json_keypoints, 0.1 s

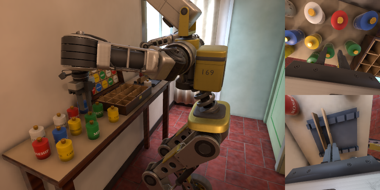R 404 -346 59, 0 0 -100, -100 1 0, 3. L 406 277 96, 0 0 -100, -1 -100 0, 34. Base. Camera -134 808 436, 41 -83 -39, -90 -43 -3
{"right": {"points": [403.8, -346.1, 179.3, 415.4, -346.6, 59.3, 392.3, -346.4, 59.3]}, "left": {"points": [406.2, 277.2, 215.7, 406.1, 250.1, 95.7, 406.6, 304.0, 95.7]}, "base": [0.0, 0.0, 0.000]}

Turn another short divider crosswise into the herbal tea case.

{"right": {"points": [402.1, -328.0, 201.2, 412.2, -327.3, 81.2, 392.3, -329.1, 81.2]}, "base": [-0.2, 0.0, 0.000]}
